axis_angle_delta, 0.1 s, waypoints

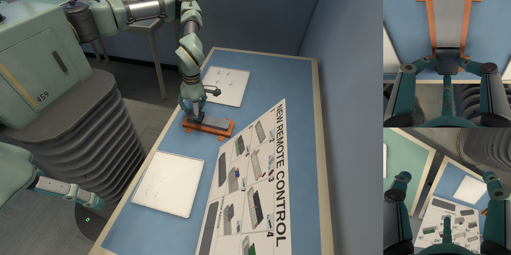R 374 -254 293, 0 0 -100, 0 100 0, 142, tips 0 -82 147, 71 41 147, -71 41 147. L 409 252 62, 0 0 -100, 54 -84 0, 42, tips 0 30 146, 25 -15 146, -24 -13 146. Base. Camera 647 -253 598, -30 59 -75, 92 39 -6

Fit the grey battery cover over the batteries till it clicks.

right position: 0.0 0.0 0.0
left position: -0.1 -0.1 -0.7; rotation: -0.37 0.51 -0.78 0.6; gripper: 2.8; thumb: 0.0 -0.4 -0.1; index: -0.7 0.5 -0.2; middle: 0.6 0.3 -0.2
base: 0.0 0.0 0.0
